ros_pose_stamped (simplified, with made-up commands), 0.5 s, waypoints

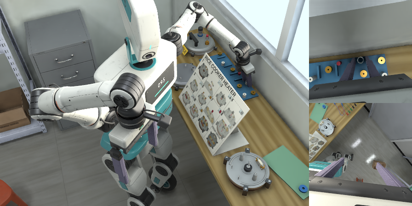R 326 -390 550, 0 0 -100, 0 -100 0, 128. L 312 600 26, 17 22 -96, 79 -61 0, 40. Base. Camera 674 -769 1299, -41 56 -72, 84 54 -6
right_pose: {position: {x: 0.3261, y: -0.3897, z: 0.5499}, orientation: {x: 1.000, y: 0.000, z: 0.000, w: 0.000}}
right_gripper: {position: 0.1280}
left_pose: {position: {x: 0.3124, y: 0.5997, z: 0.0263}, orientation: {x: -0.888, y: -0.437, z: -0.126, w: 0.063}}
left_gripper: {position: 0.0397}
base: {forward: 0.0000, left: 0.0000, turn_left: 0.000}

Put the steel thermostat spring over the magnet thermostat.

right_pose: {position: {x: 0.3261, y: -0.3896, z: 0.5498}, orientation: {x: 1.000, y: 0.000, z: 0.000, w: 0.000}}
left_pose: {position: {x: 0.3125, y: 0.5997, z: 0.0263}, orientation: {x: -0.888, y: -0.438, z: -0.125, w: 0.063}}
left_gripper: {position: 0.0207}
